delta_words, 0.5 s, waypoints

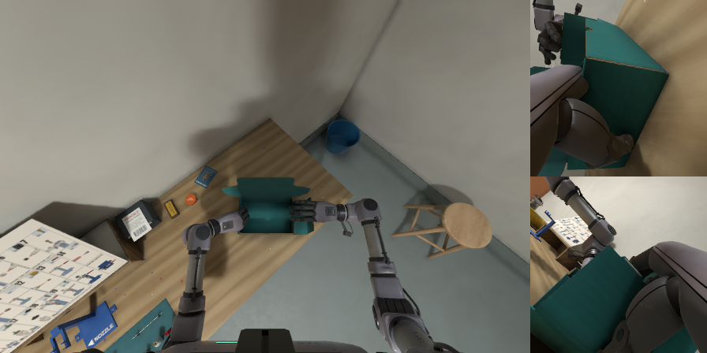R 141 761 124, -76 64 12, -65 -75 -13, 96, tips 15 -16 122, 25 101 126, 5 101 126, -16 102 122, -39 98 105. L -107 827 140, 19 77 60, -98 15 11, 5, tips 17 -38 123, 21 -58 125, 5 -59 125, -12 -60 121, -31 -61 109. Base. Head 0 69. Camera 851, 0 93 36, 100 0 0

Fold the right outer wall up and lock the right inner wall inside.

R left 29 up 27 near 2 ccw 2 tipleft 12 close 21t501520505i499492501m500498500r500495500l500497501 L right 1 down 7 tipaway 2 close 5t499491497i500505498m500502499r500501499l497501500 B500500500 E500500
